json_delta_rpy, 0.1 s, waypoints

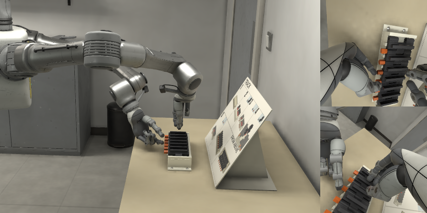R 615 -382 108, 0 0 -100, 36 93 0, 11, tips 16 37 134, 26 64 135, 7 64 136, -11 44 71. L 547 -375 58, 41 -87 -27, -10 -33 94, 8, tips 16 -33 134, 17 -68 135, 7 -48 80, -11 -44 71. Base. Camera -52 -1755 645, 38 88 -30, 92 -39 2

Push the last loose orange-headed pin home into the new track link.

{"right": {"position": {"x": 0.0, "y": 0.6, "z": -0.1}, "rotation": {"roll": 0.1, "pitch": -0.6, "yaw": 0.5}, "grip": 0.11, "thumb": {"thumb_x": -0.6, "thumb_y": -0.5, "thumb_z": -0.1}, "index": {"index_x": 0.0, "index_y": -0.6, "index_z": 0.0}, "middle": {"middle_x": 0.0, "middle_y": 0.1, "middle_z": 0.0}, "ring": {"ring_x": 0.0, "ring_y": 0.0, "ring_z": 0.1}}, "left": {"position": {"x": 1.8, "y": -0.8, "z": 0.0}, "rotation": {"roll": 0.3, "pitch": 0.0, "yaw": 0.1}, "grip": 0.09, "thumb": {"thumb_x": 0.0, "thumb_y": -0.1, "thumb_z": -0.7}, "index": {"index_x": 1.6, "index_y": 0.7, "index_z": -0.3}, "middle": {"middle_x": -0.1, "middle_y": -0.3, "middle_z": -1.2}, "ring": {"ring_x": 0.0, "ring_y": 0.0, "ring_z": 0.1}}, "base": {"forward": 0.1, "left": 0.1, "turn_left": 0.0}}
